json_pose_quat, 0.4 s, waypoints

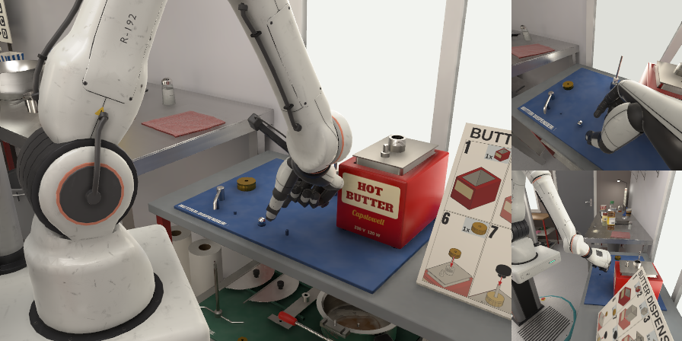R 439 273 70, -30 38 -87, 78 63 1, 20, tips 21 37 177, 22 95 178, 9 62 105, -14 57 94, -31 55 85. Base. Camera 69 -598 552, 32 86 -39, 93 -35 -3
{"arm": {"position": [0.439, 0.273, 0.070], "rotation": [0.224, -0.417, -0.874, -0.113], "gripper": 0.020, "thumb": [0.021, 0.037, 0.177], "index": [0.022, 0.095, 0.178], "middle": [0.009, 0.062, 0.105], "ring": [-0.014, 0.057, 0.094], "little": [-0.031, 0.055, 0.085]}, "base": [0.000, 0.000, 0.000]}

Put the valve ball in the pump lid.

{"arm": {"position": [0.439, 0.273, 0.056], "rotation": [0.233, -0.403, -0.877, -0.116], "gripper": 0.021, "index": [0.021, 0.096, 0.178], "little": [-0.030, 0.055, 0.085]}}
